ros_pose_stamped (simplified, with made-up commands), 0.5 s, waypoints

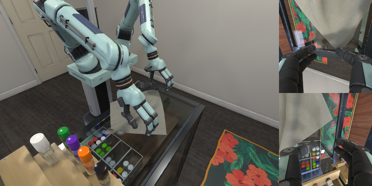R 750 -413 1039, 40 1 -92, 92 0 40, 60, tips 0 -43 177, 15 40 178, -15 40 178. L 638 -76 989, 40 0 -92, -92 0 -40, 60, tips 0 42 176, 15 -40 178, -15 -40 178. Camera 974 -700 1487, -50 61 -61, 78 63 -1
right_pose: {position: {x: 0.7501, y: -0.4126, z: 1.0393}, orientation: {x: 0.691, y: 0.693, z: 0.147, w: 0.143}}
right_gripper: {position: 0.0605}
right_thumb: {thumb_x: 0.0000, thumb_y: -0.0426, thumb_z: 0.1768}
right_index: {index_x: 0.0152, index_y: 0.0403, index_z: 0.1780}
right_middle: {middle_x: -0.0152, middle_y: 0.0403, middle_z: 0.1780}
left_pose: {position: {x: 0.6383, y: -0.0759, z: 0.9886}, orientation: {x: -0.693, y: 0.691, z: -0.146, w: 0.144}}
left_gripper: {position: 0.0597}
left_thumb: {thumb_x: 0.0000, thumb_y: 0.0421, thumb_z: 0.1762}
left_index: {index_x: 0.0152, index_y: -0.0401, index_z: 0.1782}
left_middle: {middle_x: -0.0152, middle_y: -0.0401, middle_z: 0.1782}

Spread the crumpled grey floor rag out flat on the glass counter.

right_pose: {position: {x: 0.8327, y: -0.3315, z: 1.0226}, orientation: {x: 0.691, y: 0.692, z: 0.148, w: 0.146}}
right_gripper: {position: 0.0606}
right_thumb: {thumb_x: 0.0000, thumb_y: -0.0424, thumb_z: 0.1768}
right_index: {index_x: 0.0152, index_y: 0.0407, index_z: 0.1781}
right_middle: {middle_x: -0.0152, middle_y: 0.0407, middle_z: 0.1781}
left_pose: {position: {x: 0.6383, y: -0.0751, z: 0.9834}, orientation: {x: -0.693, y: 0.691, z: -0.147, w: 0.147}}
left_gripper: {position: 0.0664}
left_thumb: {thumb_x: 0.0000, thumb_y: 0.0481, thumb_z: 0.1771}
left_index: {index_x: 0.0152, index_y: -0.0400, index_z: 0.1782}
left_middle: {middle_x: -0.0152, middle_y: -0.0400, middle_z: 0.1782}
